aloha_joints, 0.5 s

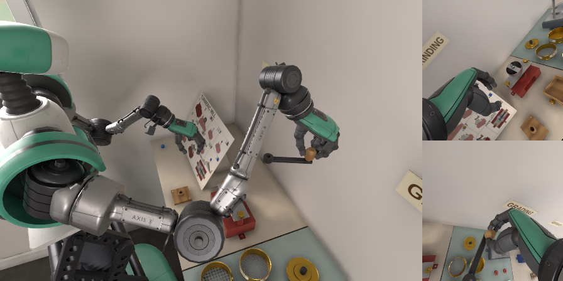R joints 63 44 -18 90 28 -112 38, 534 -414 499, 1 1 -100, 79 -62 0, 18, tips 15 31 124, 23 64 125, 6 64 125, -10 42 56, -22 41 51. L joints 26 16 -41 123 21 -85 17, 409 -32 286, 11 -8 -99, -79 60 -14, 35, tips 15 -22 124, 24 -72 125, 6 -72 125, -10 -40 66, -22 -39 60. Torso joints 407. Base. Camera 95 -657 906, 42 65 -64, 83 -55 -2
[0.455, 0.281, -0.711, 2.149, 0.373, -1.483, 0.299, 0.37, 0.015, -0.022, 0.124, 0.024, -0.072, 0.125, 0.006, -0.072, 0.125, -0.010, -0.040, 0.066, -0.022, -0.039, 0.060, 1.106, 0.771, -0.320, 1.578, 0.485, -1.962, 0.671, 0.18, 0.015, 0.031, 0.124, 0.023, 0.064, 0.125, 0.006, 0.064, 0.125, -0.010, 0.042, 0.056, -0.022, 0.041, 0.051, 0.407, 0.000, 0.000, 0.000]

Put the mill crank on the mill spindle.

[0.455, 0.282, -0.710, 2.150, 0.373, -1.484, 0.300, 0.37, 0.015, -0.021, 0.125, 0.024, -0.072, 0.125, 0.006, -0.072, 0.125, -0.010, -0.040, 0.065, -0.022, -0.040, 0.059, 0.805, 0.741, -0.185, 1.681, 0.497, -1.946, 0.945, 0.03, 0.017, 0.050, 0.117, 0.021, 0.052, 0.121, 0.006, 0.056, 0.122, -0.010, 0.042, 0.057, -0.021, 0.041, 0.052, 0.407, 0.000, 0.000, 0.000]
